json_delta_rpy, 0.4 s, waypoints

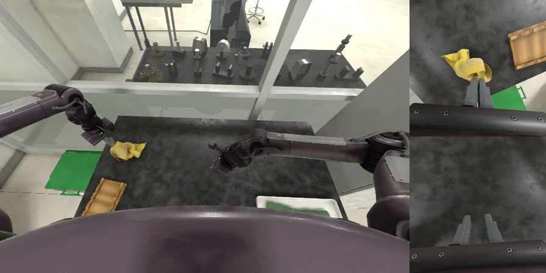R 382 -41 962, 18 36 -92, 90 -44 0, 25. L 477 433 1000, 0 0 -100, -81 59 0, 2. Base. Head 0 58. Camera 125 2 1622, 53 0 -85, 0 -100 0

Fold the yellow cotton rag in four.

{"right": {"position": {"x": 10.3, "y": 12.7, "z": 2.4}, "rotation": {"roll": 7.4, "pitch": -3.6, "yaw": -0.5}}, "left": {"position": {"x": 6.9, "y": -45.3, "z": 48.6}, "rotation": {"roll": 0.0, "pitch": -0.1, "yaw": -17.6}, "grip": 0.00}, "base": {"forward": 0.1, "left": 0.0, "turn_left": 0.0}}
